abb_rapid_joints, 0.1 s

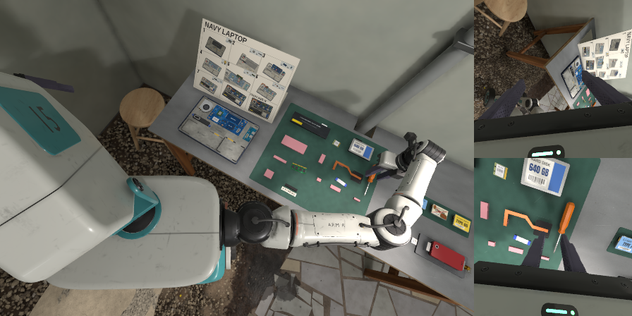R joints 87 97 -99 56 -82 80 -20, 242 -761 79, 1 1 -100, -37 -93 -1, 35. L joints 34 86 -20 98 123 -80 46, 445 368 262, 29 -60 -74, 47 -59 66, 128. Torso joints 386. Base. Camera 22 -188 940, 32 -3 -95, -2 -100 3
T_ROB_R: MoveAbsJ [87.4,97.0,-99.3,56.1,-82.5,80.3,-19.9], vmax, fine, tool0;
T_ROB_R: g_MoveTo 35.0;
T_ROB_L: MoveAbsJ [34.5,86.1,-19.6,97.6,122.6,-80.1,46.4], vmax, fine, tool0;
T_ROB_L: g_MoveTo 128.0;
Set_torso [385.6];
Set_base [0.0,0.0,0.0];

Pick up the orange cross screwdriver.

T_ROB_R: MoveAbsJ [87.0,96.3,-99.4,54.7,-82.6,80.2,-19.8], vmax, fine, tool0;
